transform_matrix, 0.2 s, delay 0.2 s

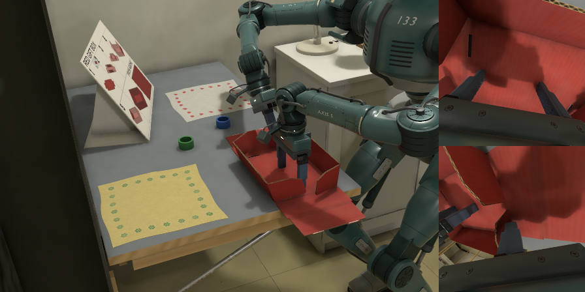R 388 -112 818, -3 51 -86, -16 -85 -50, 0. L 443 49 795, 0 0 -100, -12 -99 0, 96. Base. Camera 1049 950 1488, -36 -79 -49, -89 45 -7
right matrix: 0.986 -0.161 -0.035 0.388 -0.121 -0.852 0.509 -0.112 -0.112 -0.498 -0.860 0.818; gripper: 0.000
left matrix: 0.993 -0.118 0.004 0.443 -0.118 -0.993 -0.002 0.049 0.004 0.001 -1.000 0.795; gripper: 0.096
base: 0.000 0.000 0.000

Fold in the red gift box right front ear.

right matrix: 0.986 -0.163 -0.033 0.398 -0.124 -0.851 0.510 -0.083 -0.111 -0.499 -0.860 0.817
left matrix: 0.993 -0.118 0.000 0.443 -0.118 -0.993 -0.015 0.049 0.002 0.015 -1.000 0.788
